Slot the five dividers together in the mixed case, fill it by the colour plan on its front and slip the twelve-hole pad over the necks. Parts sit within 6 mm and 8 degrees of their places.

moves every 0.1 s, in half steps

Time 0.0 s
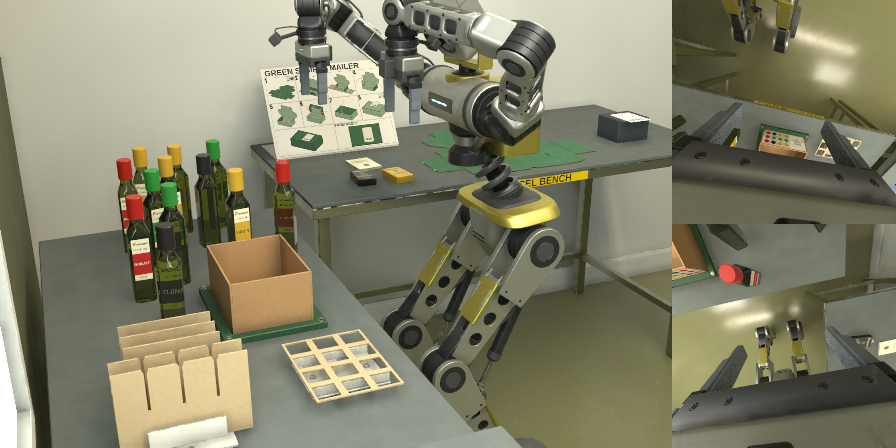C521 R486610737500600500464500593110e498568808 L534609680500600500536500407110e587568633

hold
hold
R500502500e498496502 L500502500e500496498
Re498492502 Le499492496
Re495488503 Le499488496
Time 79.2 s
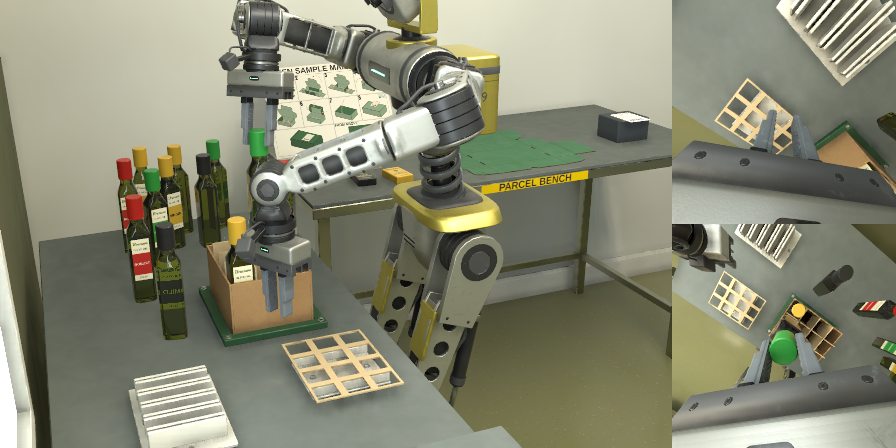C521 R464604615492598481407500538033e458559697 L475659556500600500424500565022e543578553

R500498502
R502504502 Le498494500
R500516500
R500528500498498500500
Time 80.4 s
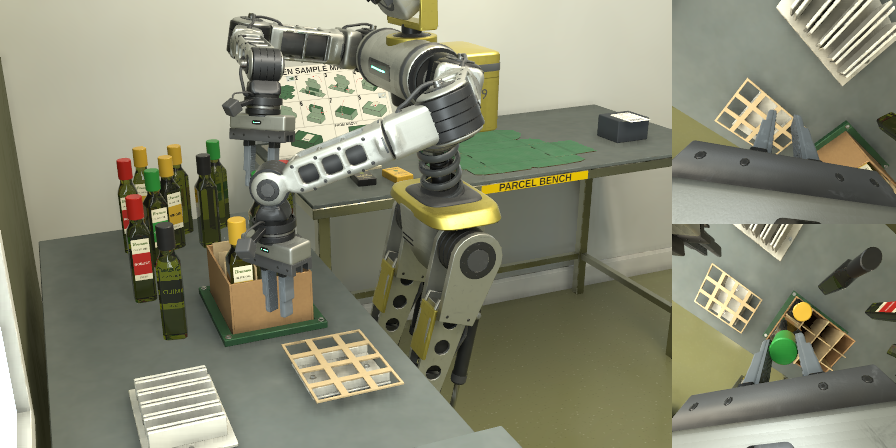C521 R464626615492598480407500537033e454569697 L475659556500600500424500565022e542577553

R502576502e497534493
R502574502
R502558500
R502538500
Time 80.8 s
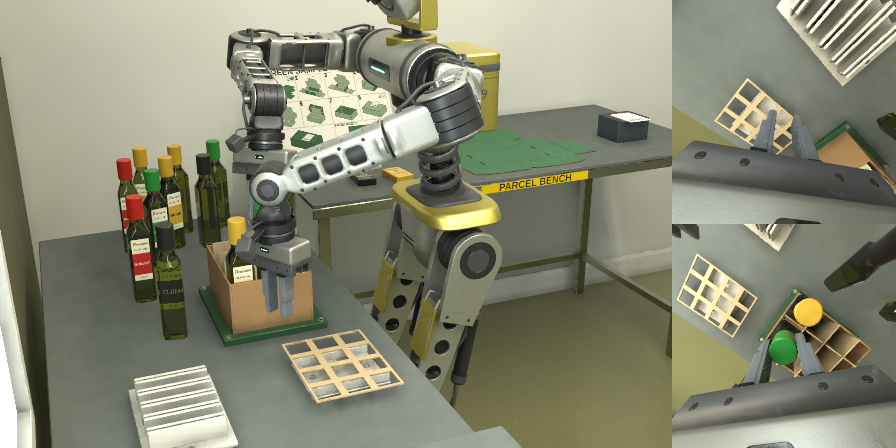C521 R465641615492598480407501537033e454576696 L475659556500600500424500565022e542577553

R500524500
R500512500
hold
hold
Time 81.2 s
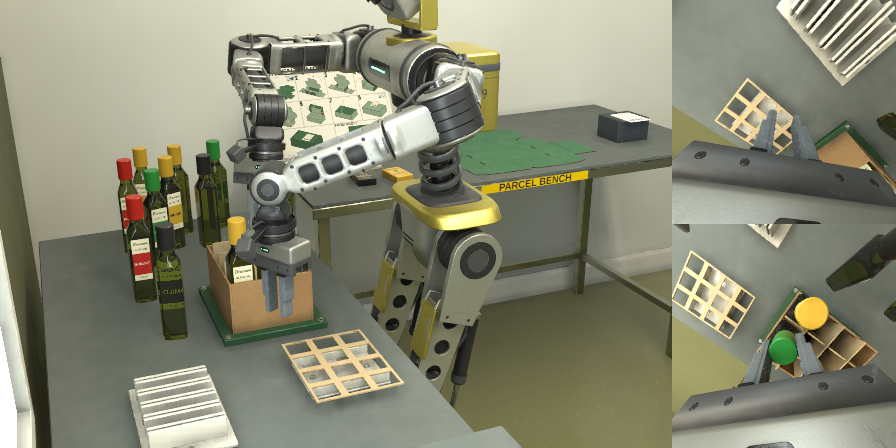C521 R465645615492598480407500537033e454578696 L475658556500600500424500565022e542577553

R500502502500500498523
hold
hold
hold
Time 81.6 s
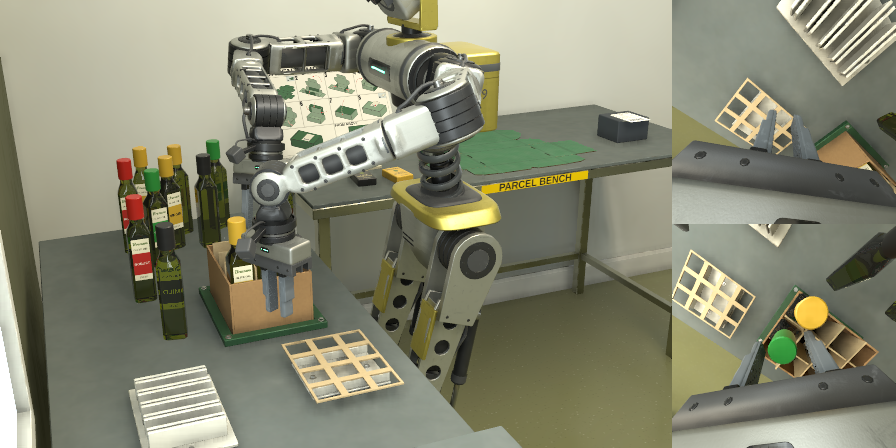C521 R465645615493598480407501537056e454579696 L475659556500600500424500565022e542577553

R500494500
R500480500
R500464500
R500452500
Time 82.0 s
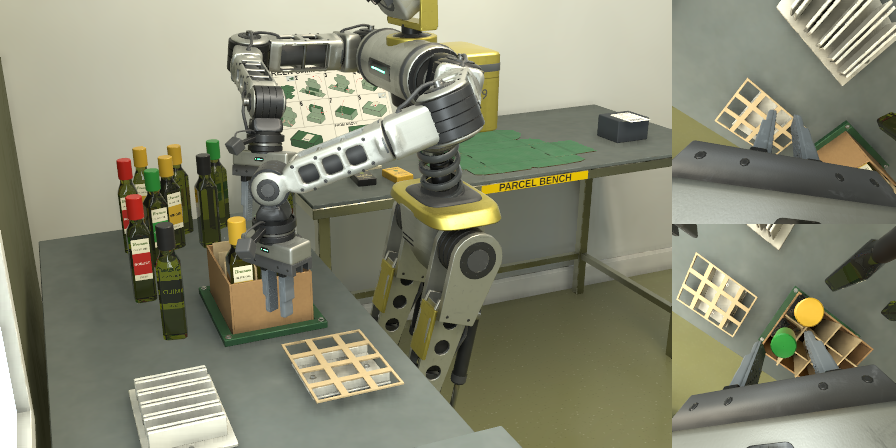C521 R465640615493598480407501537056e454577696 L475659556500600500424500565022e542577553

R492452513502494502500
R479460533500486500500
R463470555500480500500e474480563
R450478576500476500500e472482581
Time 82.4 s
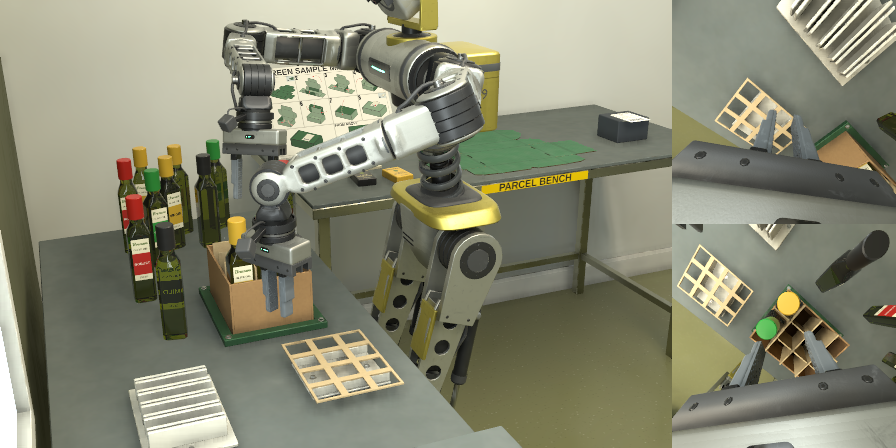C521 R459632624495598479404500526056e450572704 L475658556500600500424500565022e542577553

R444482589500474500500
R442484592500476500500
R442488592502476500500
R442492590502476500500
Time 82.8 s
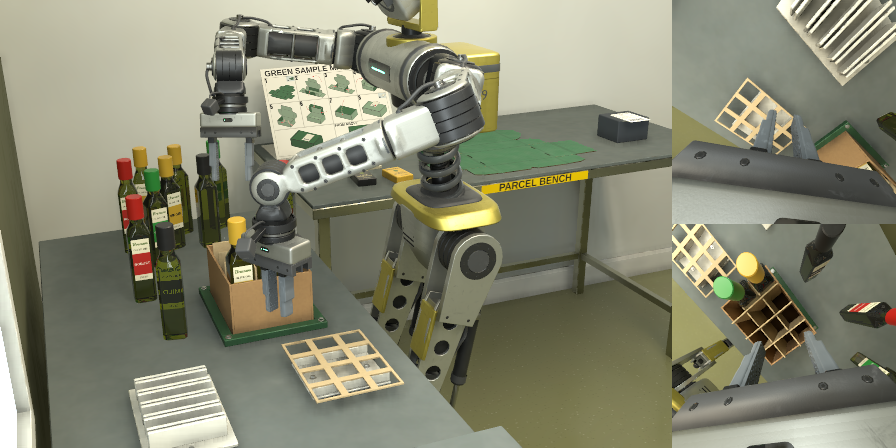C521 R446629644498598479400500508056e446572725 L475658556500600500424500565022e543578553

R440494590502480500500
R440498592500486500500e503504585
R442504594500492500500e509502586
R442504594
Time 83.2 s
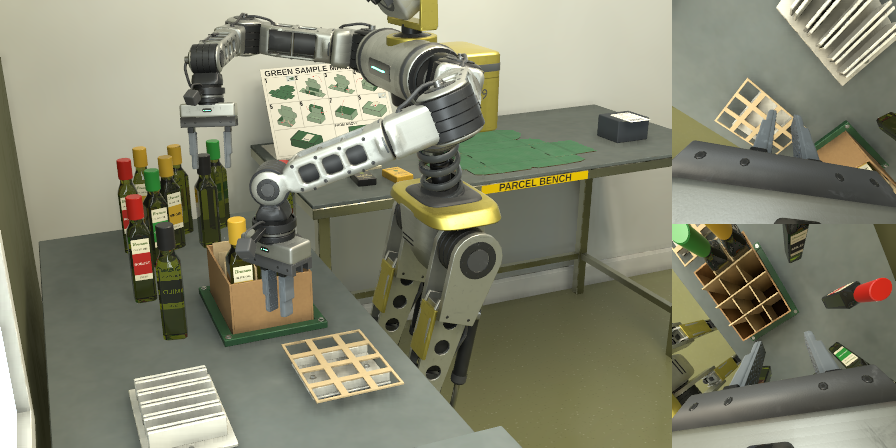C521 R435628662500598478400500499056e446573745 L475658556500600500424500565022e542577553

R442504592502498500500
R442504592
R442504594
R442504594e524502558
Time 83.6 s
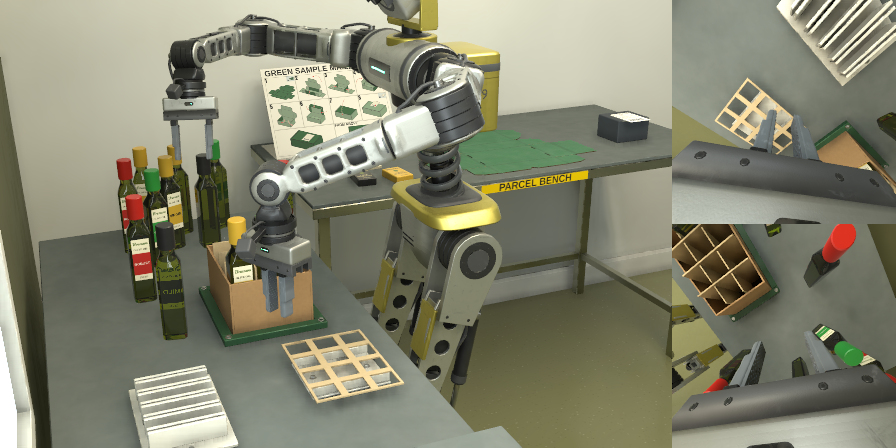C521 R422629682500598479400500498056e450576760 L475659556500600500424500565022e542577553

R443504595
R443504595
R443508595
R442508594
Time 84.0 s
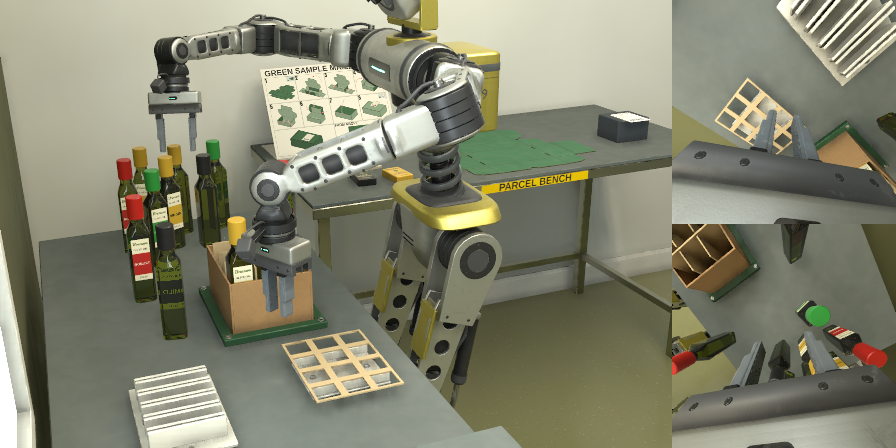C521 R409631705501598479400500498056e455578770 L475659556500600500424500565022e542577553

R444510589
R449514581e510506516
R460516567e508502511
R473518543
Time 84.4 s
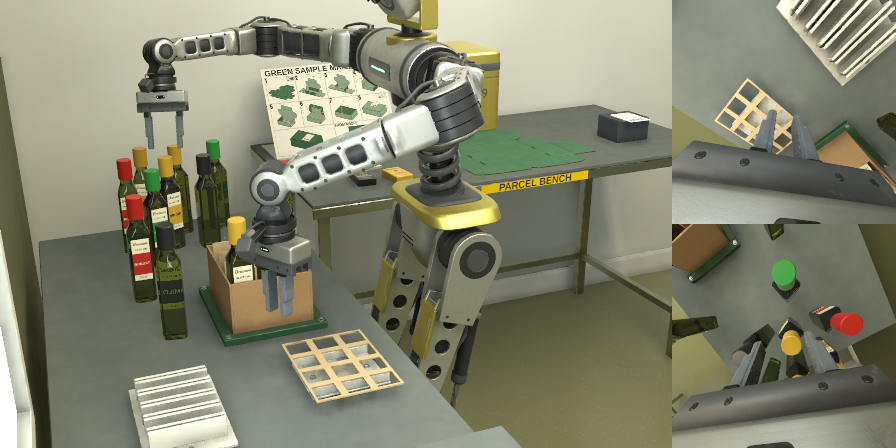C521 R400633720501598479400500498056e458579774 L475658556500600500424500565022e542577553

R487514522
R495506507
hold
hold
R500510500
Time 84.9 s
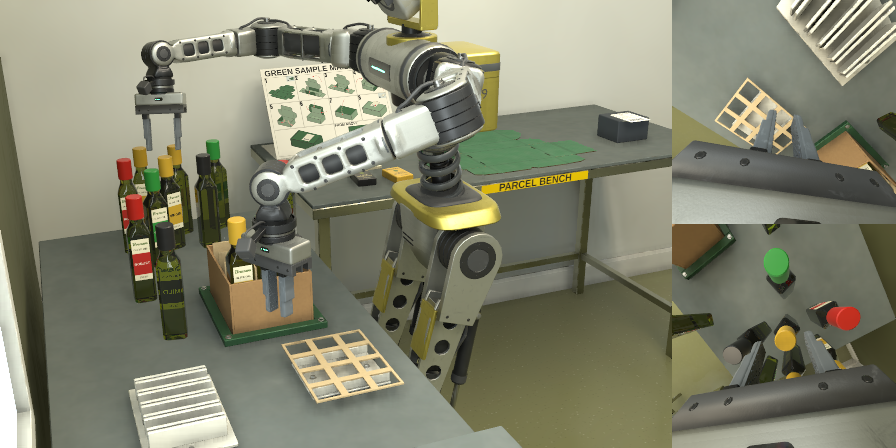C521 R398635723500598479400500498056e458580774 L475659556500600500424500565022e542577553

R500522500
R500538502
R500546500
R500540500
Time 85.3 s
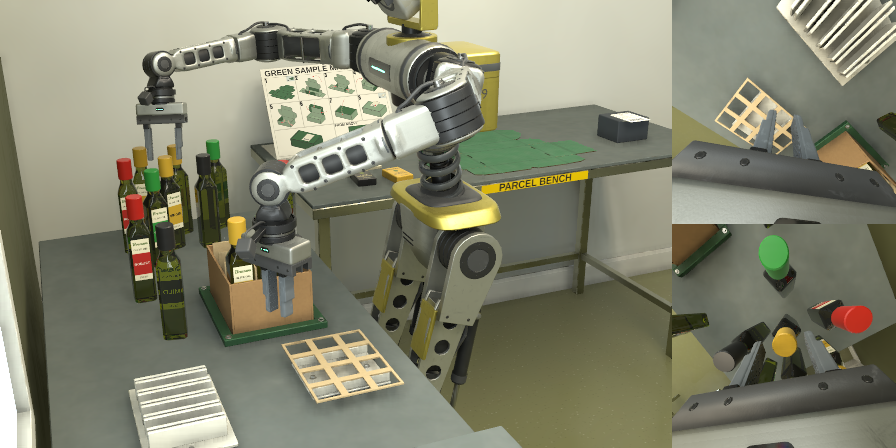C521 R398642723500598480400500498056e458583774 L475659556500600500424500565022e542577553

R500528500
R500514500
hold
hold
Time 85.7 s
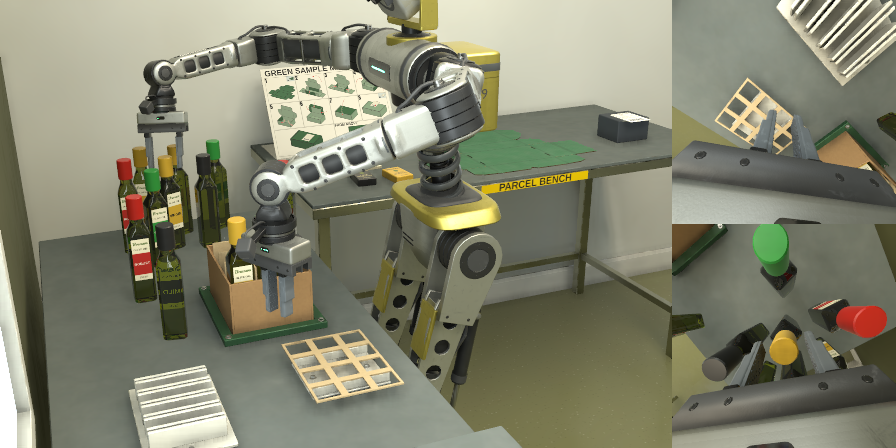C521 R398646723500598479400500498056e457584774 L475659556500600500424500565022e542577553

R500500500500500500460
R500500500500500500460
R500500500500500500460
R500500500500500500490
R500498500500500500490
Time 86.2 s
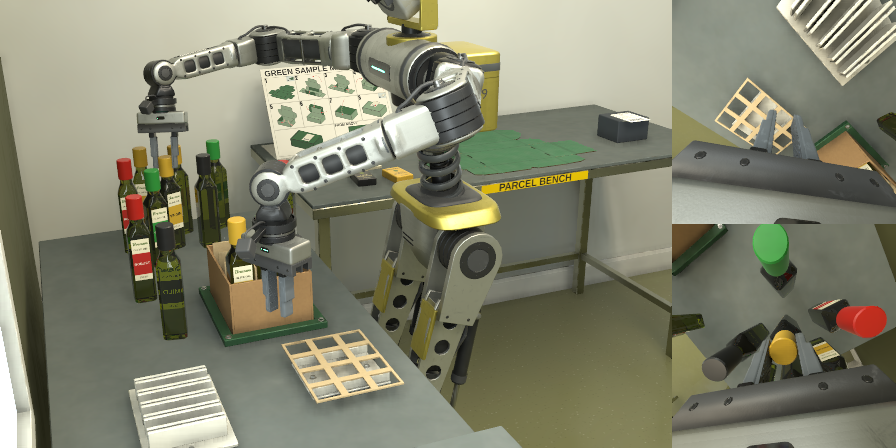C521 R398646723500598479400500498033e457584774 L475659556500600500424500565022e542577553

R500488500500500500490
R502476498
R508462489498494502500
R517458478498488502500
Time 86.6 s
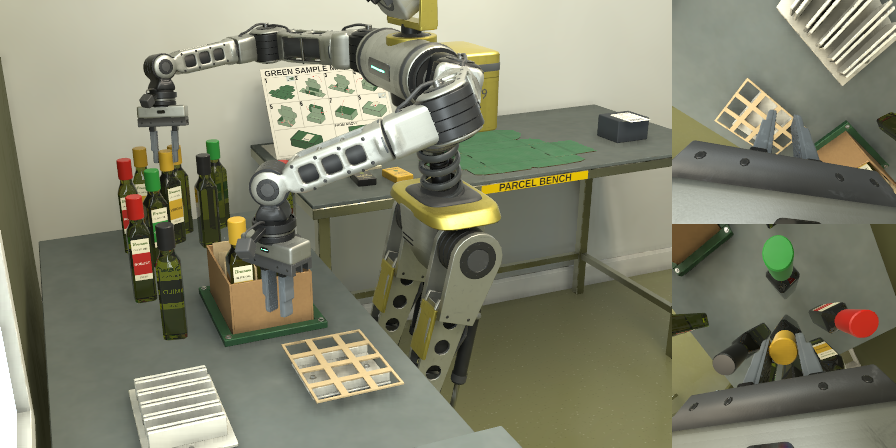C521 R399641722501598479400500495033e458583774 L475659556500600500424500565022e542577553

R534448461500484500500e500474498
R547444442500480500500
R557442432500478500500
R559444430500478500500
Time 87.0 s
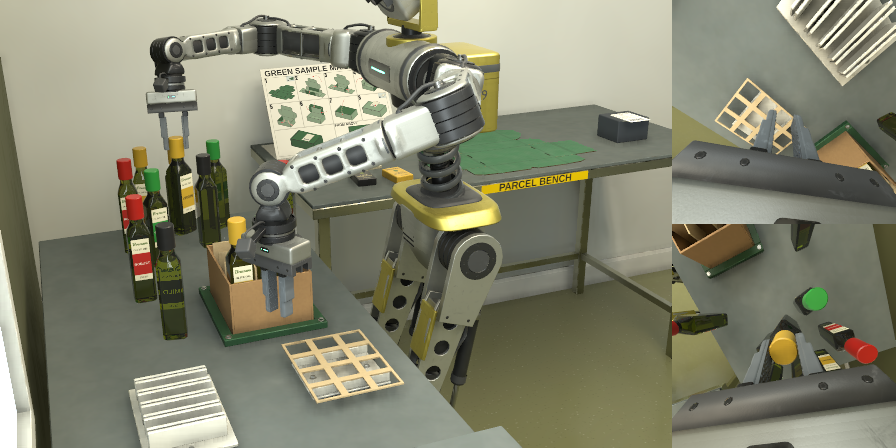C521 R409630709504598480402500481033e457578773 L475658556500600500424500565022e543578553

R561446428498480500500
R561446428498482500500
R561448428500482500500e486474472
R561448428500482500500e483470463
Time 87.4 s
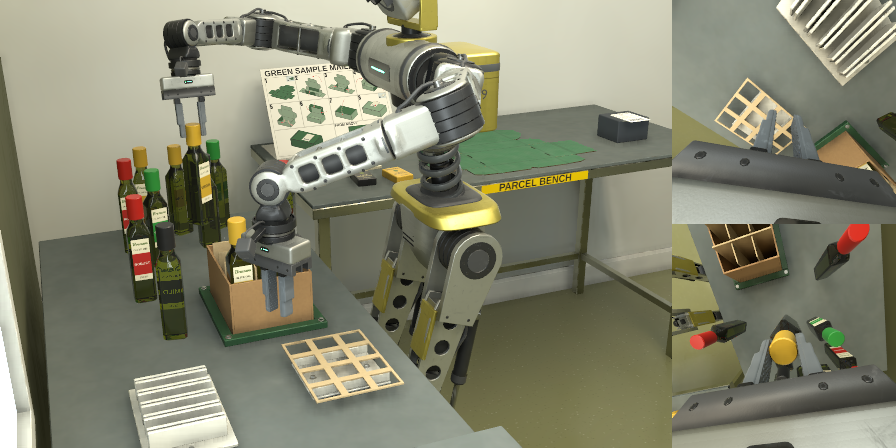C521 R422619694507598481406500467033e454574768 L475658556500600500424500565022e543577553

R561450426500480500500e484470459
R561452426498480500500
R561454426498480500500
R563456427500478500500
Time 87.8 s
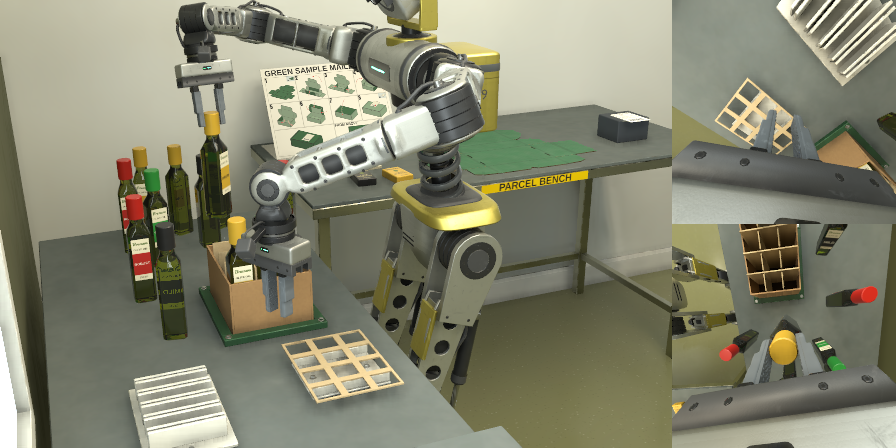C521 R434610680510598481411500455033e451568758 L475659556500600500424500565022e542577553

R564458425500476500500
R564464423500476500500e488472430
R566468423498474500500e492472428
R568472423498472502500e495476424
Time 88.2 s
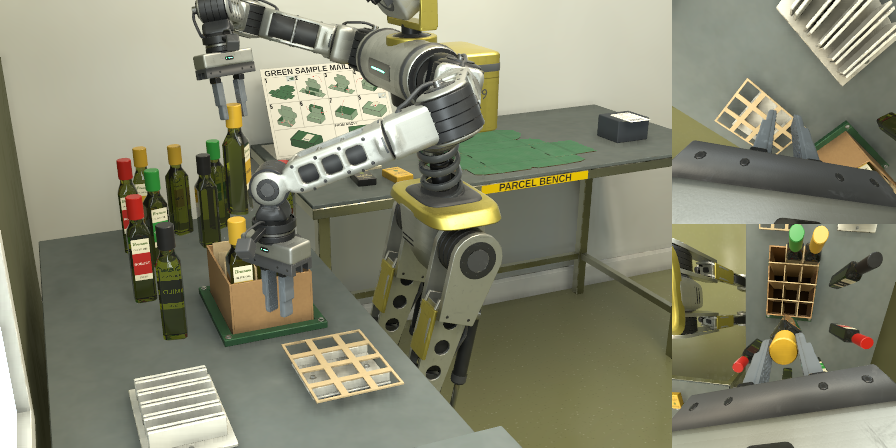C521 R450602661513598484422500437033e448563743 L475659556500600500424500565022e542577553

R568478421500472500500e498482417
R568486421500470500500e503484411
R567492419500468500500e509488412
R565494419498466500500e514492407
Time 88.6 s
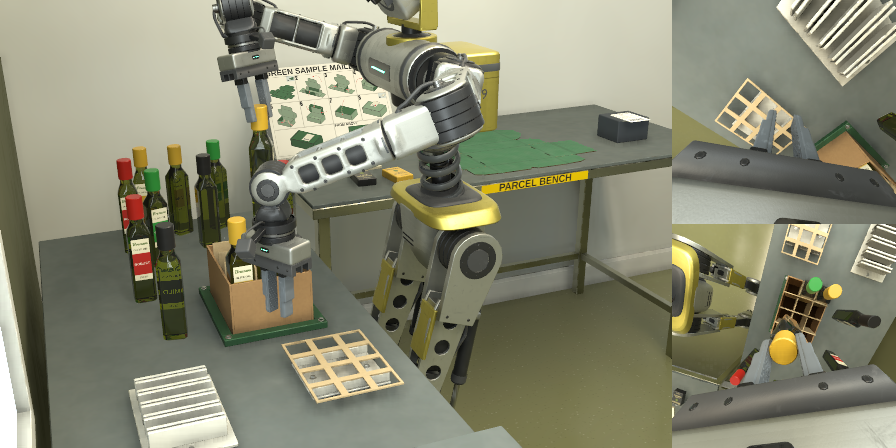C521 R465600644517598488439500421033e448559724 L475659556500600500424500565022e542577553

R561496416498468500500e520496404
R557500413500470500500e529500403
R545508416500474500500e532506408
R534512424500480500500e534506420
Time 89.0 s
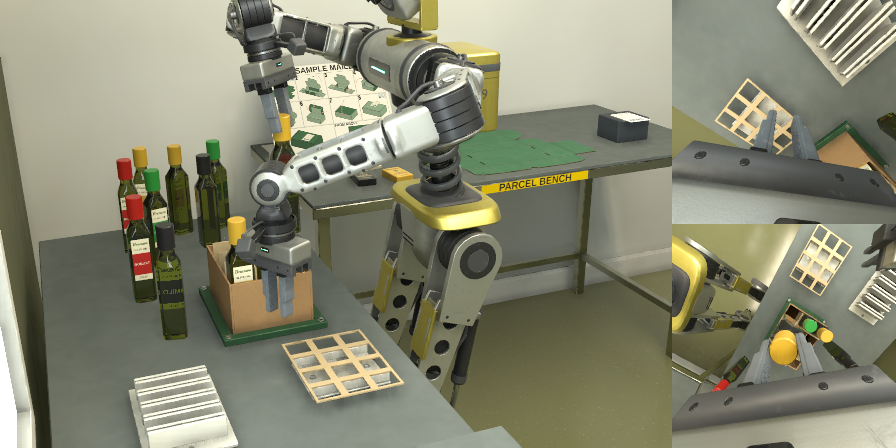C521 R475601628519598491456501410033e454560703 L475659556500600500424500565022e542577553

R520516450498486500500
R508516475498492502500
R499510492
hold
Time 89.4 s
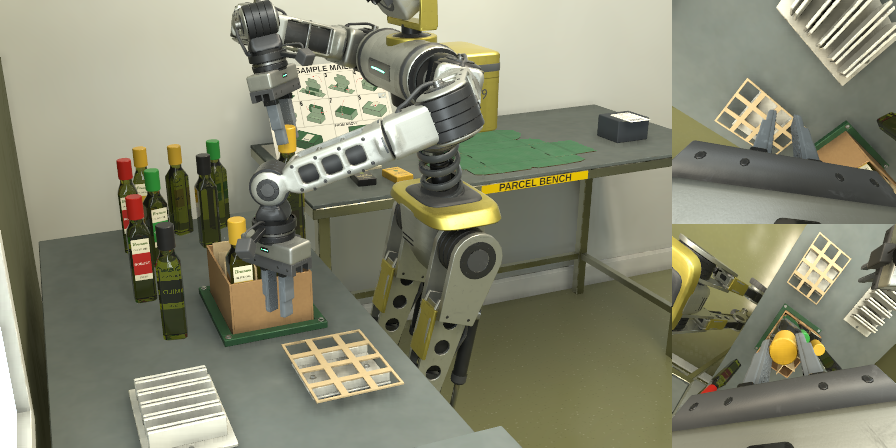C521 R478604620519598492462499407033e457561695 L475659556500600500424500565022e542577553

hold
hold
R500510502500500498500
R500522502
R500532500
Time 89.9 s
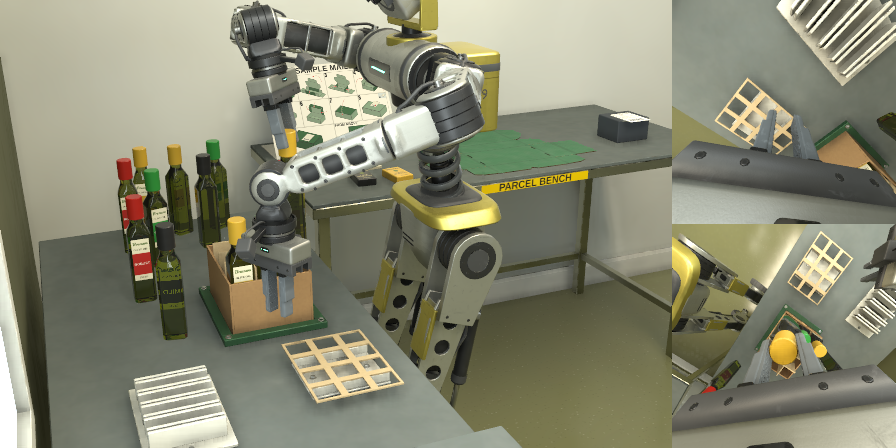C521 R478607620520598492462500407033e457563696 L475659556500600500424500565022e542577553

R500536500
R500540502
R500540502
R500540502
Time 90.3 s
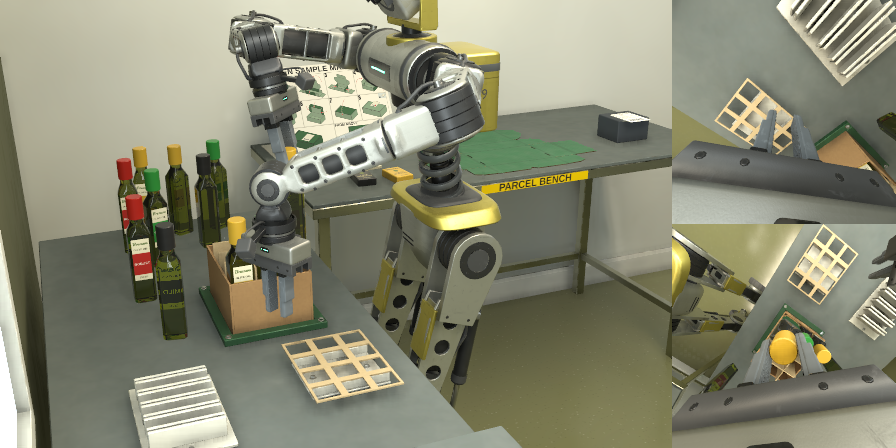C521 R478616620520598492462500407033e455568696 L475659556500600500424500565022e542577553

R500544500e496518499
R500552500e496522497
R500562500502500500500e498526498
R500572502e496538499
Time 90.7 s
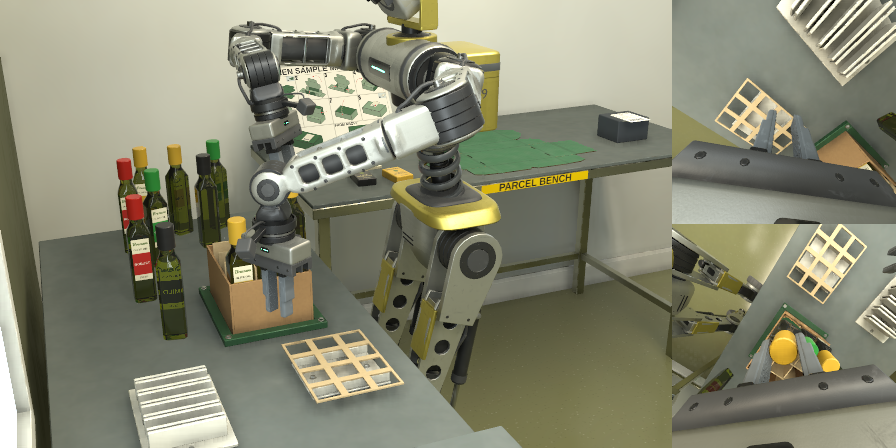C521 R478628620519598492462500407033e454573696 L475659556500600500424500565022e542577553

R500578500e499540496
R500566500e498534500
R502548500e500528500
R502528500e500514500
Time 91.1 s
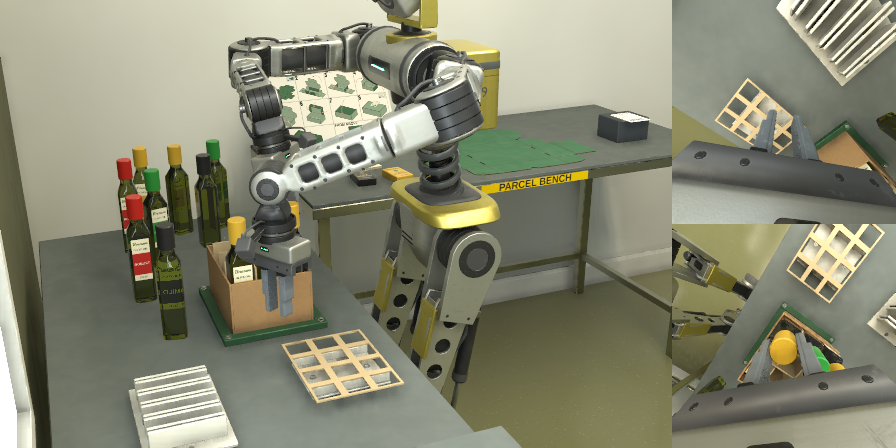C521 R478642620519598492462500407033e454581695 L475658556500600500424500565022e542577553

R500520502e500510500
R500506500
hold
hold
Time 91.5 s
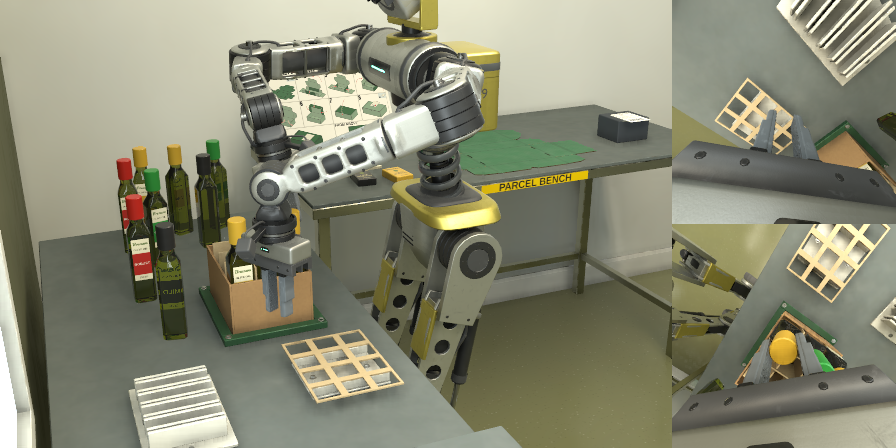C521 R478645620519598492462500407033e454582695 L475658556500600500424500565022e542577553

hold
R500498500
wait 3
R500500500500500500523
hold
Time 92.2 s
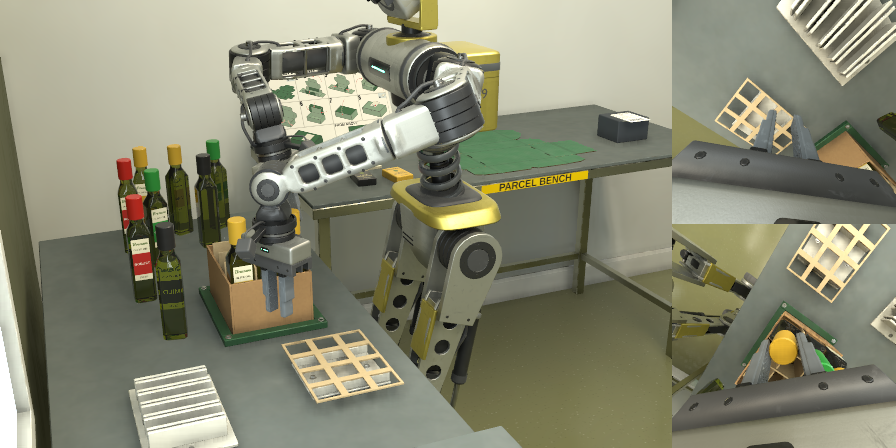C521 R478645620519598492462500407051e454582695 L475659556500600500424500565022e542577553

hold
hold
R500496500
R500486500
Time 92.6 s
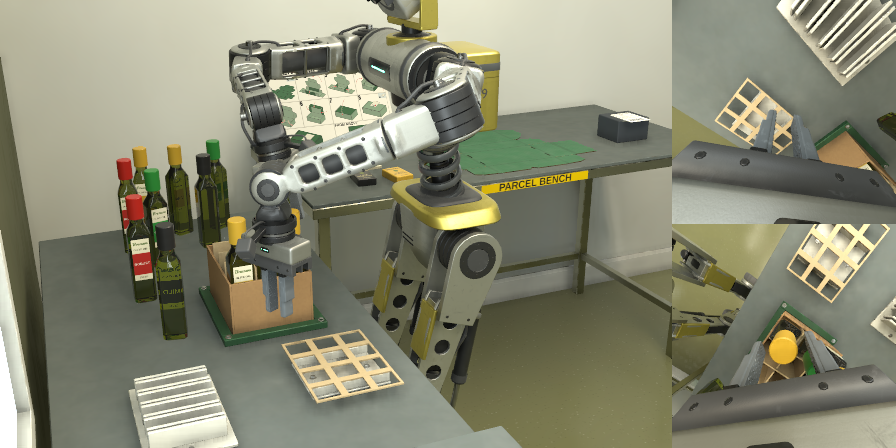C521 R478644620519598492462500407056e454582695 L475659556500600500424500565022e542577553

R500470500
R500456502
R495452509500502500500
R482462528500504500500
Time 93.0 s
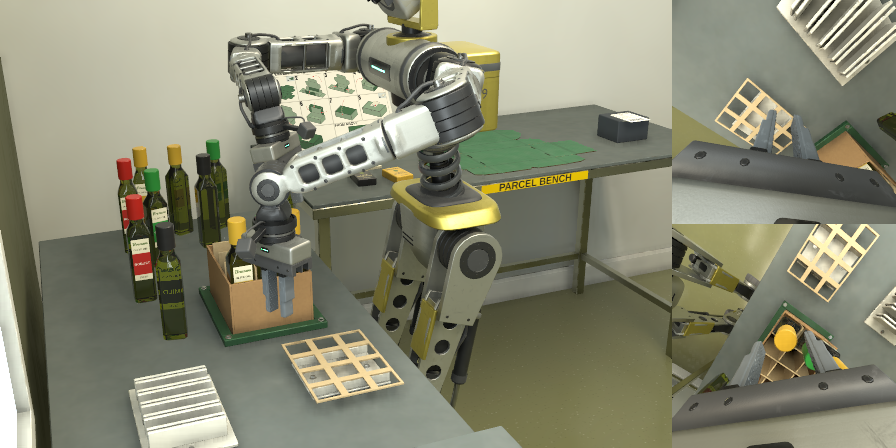C521 R477635622519598492461500408056e454578696 L475659556500600500424500565022e542577553

R466472550500506500500
R453480572500506498500e468486578
R445482585500506498500e470482591
R442486592500508500500
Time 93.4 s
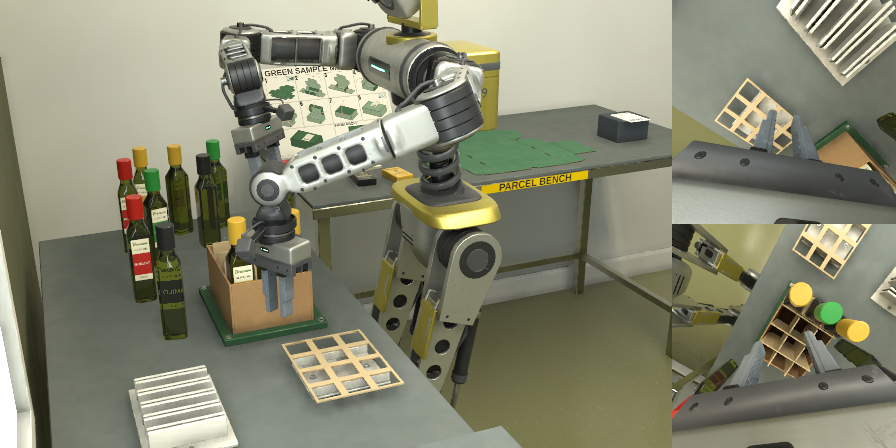C521 R468631635519598491458500409056e448575712 L475659556500600500424500565022e542577553

R440488592500508500500
R440488592502506500500
R440492592502506500500e496494594
R440492590500506500500
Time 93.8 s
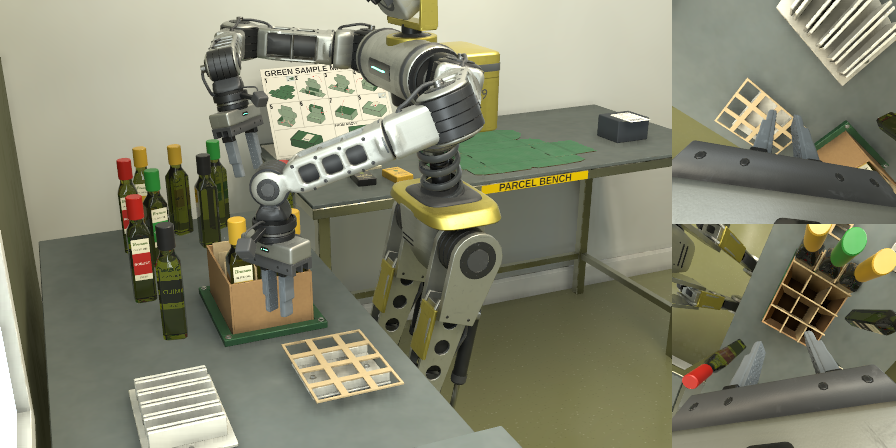C521 R453629658518598490452500412056e445574733 L475658556500600500424500565022e542577553

R438492590500506500500
R436494590502508500500
R434496589502508500500
R434498589500508500500e520500572
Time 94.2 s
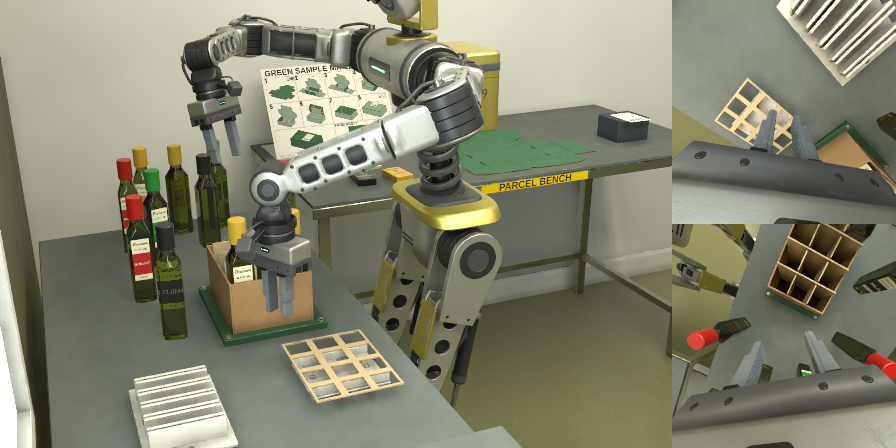C521 R441628675518598489448500415056e447575751 L475659556500600500424500565022e542577553

R432500587500510500500e521500564
R431502587500514500500e520502554
R432506587502518500500
R438506590502522500500
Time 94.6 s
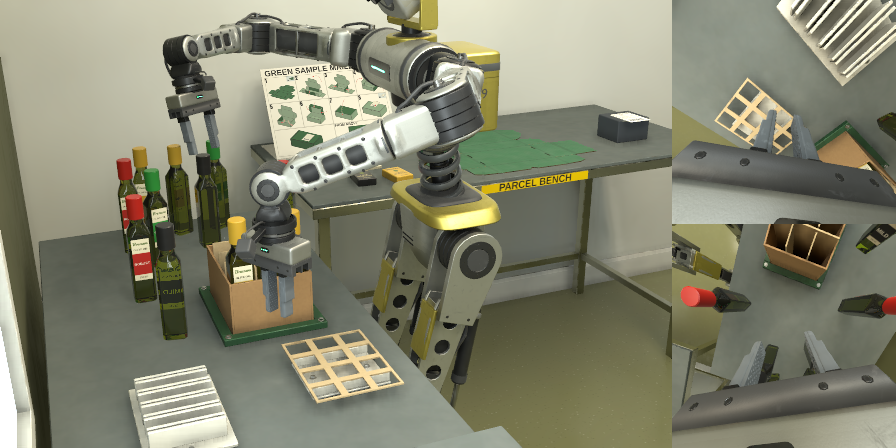C521 R425628696517598487438500422056e452576764 L475659556500600500424500565022e542577553

R442506592500526500500
R445506595500528500500
R447508595502530500500e528502543
R451508596502532500500e525500536
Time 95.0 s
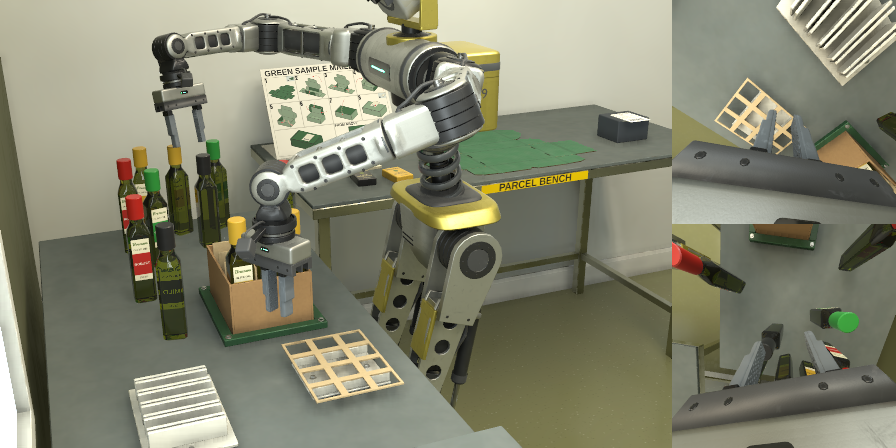C521 R413630717514598484422500437056e458578774 L475658556500600500424500565022e542577553

R451508598500534500500e525504534
R451508600500536502500e522508530
R453512596502538502500e519502523
R459514589502538500500
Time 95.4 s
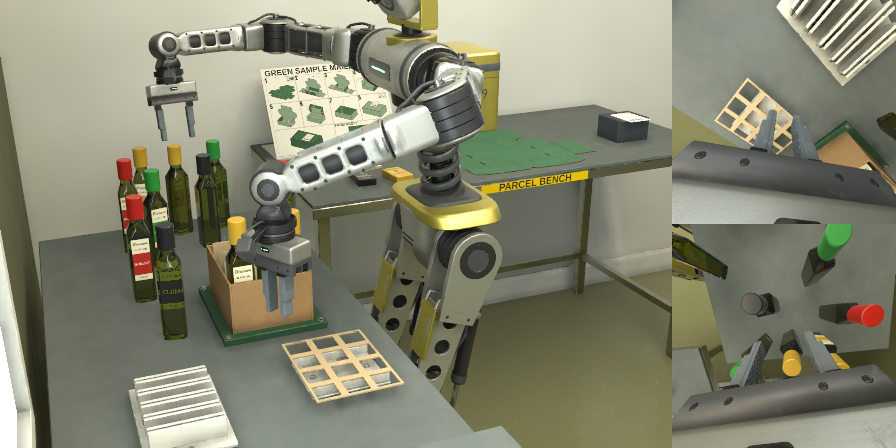C521 R404632736509598481410500457056e463578780 L475659556500600500424500565022e542577553

R465514574500534500500
R474516551500526500500
R486514528502518500500
R495508509
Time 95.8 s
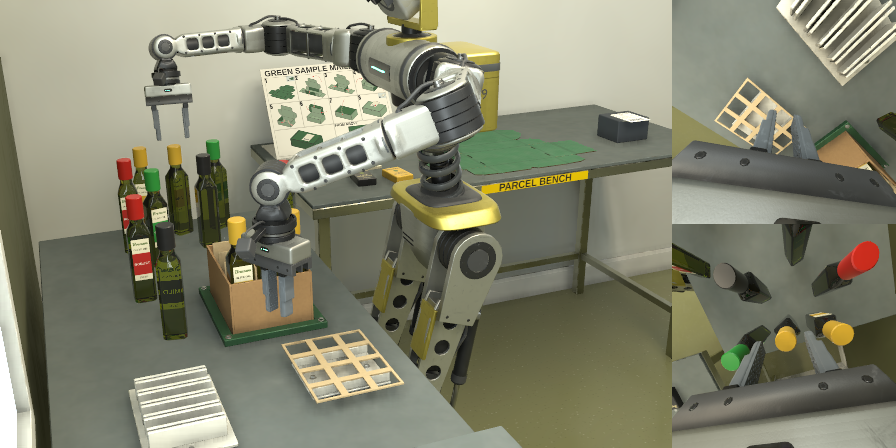C521 R399635748505598480403501477056e464580782 L475658556500600500424500565022e542577553

R500502502500504502500
hold
R500500500500500500500
hold
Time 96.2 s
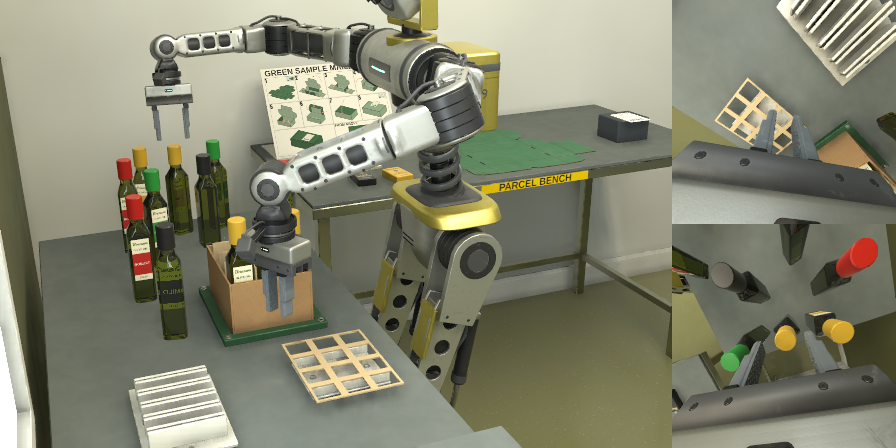C521 R399635748505598480402500478056e464580782 L475658556500600500424500565022e542577553

hold
R500510498
R500522498
R500536500
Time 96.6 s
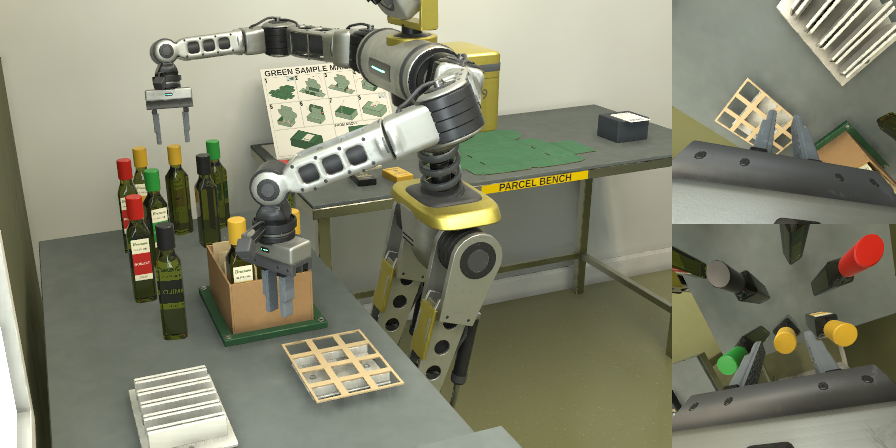C521 R399638747505598480403500478056e464581782 L475659556500600500424500565022e542577553

R500544500
R498540500
R500528500
R500514500
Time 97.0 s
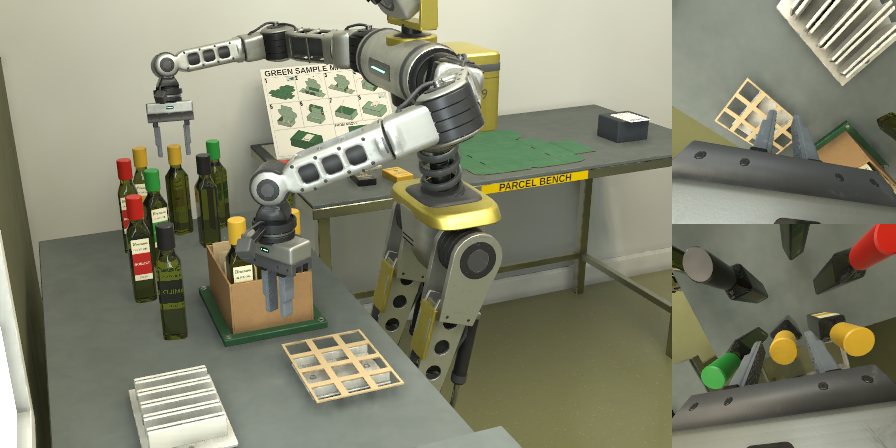C521 R399646747505598480403500478056e464583782 L475659556500600500424500565022e542577553

hold
R500500500
hold
R500500500500500500460
R500500500500500500460
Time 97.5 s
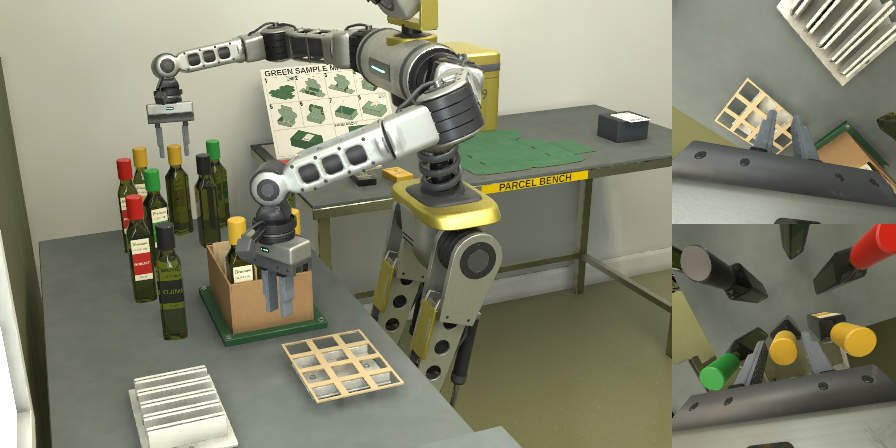C521 R399646747505598480403500478034e464583782 L475659556500600500424500565022e542577553

R500500500500500500460
R500500500500500500490
R500498500500500500490
R500488500500500500490
R500474498
R500458486500502502500
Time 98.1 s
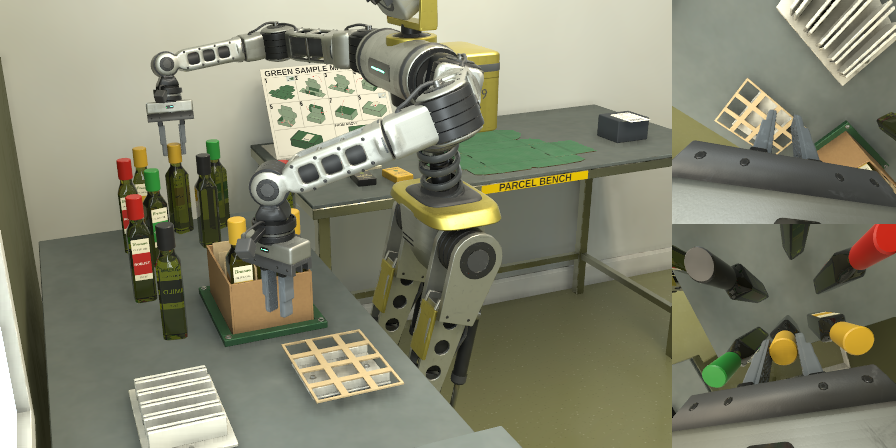C521 R399644747505598480403501478033e464583782 L475659556500600500424500565022e542577553

R501448468500504500500
R500440443500508500500e490478486
R502436421500510500500e481474477
R507438410500510502500e481472475
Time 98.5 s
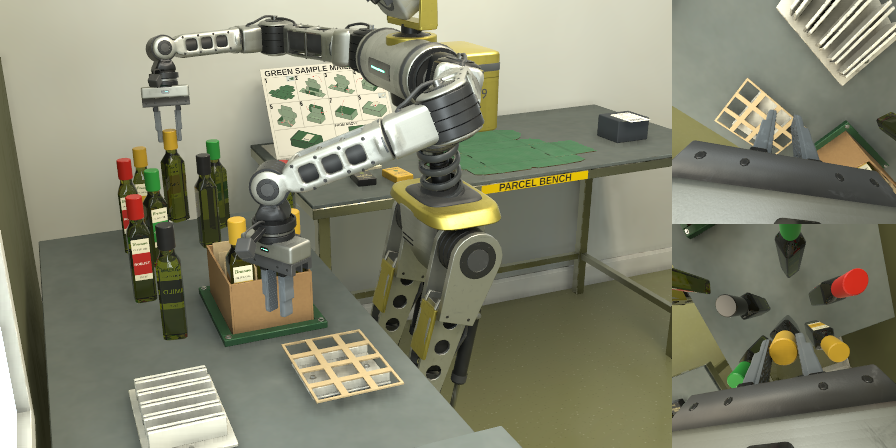C521 R399632736504598480401501483033e461579779 L475658556500600500424500565022e542577553

R514442409498508500500
R525444411498508500500
R537444413500508500500
R547448418500508500500
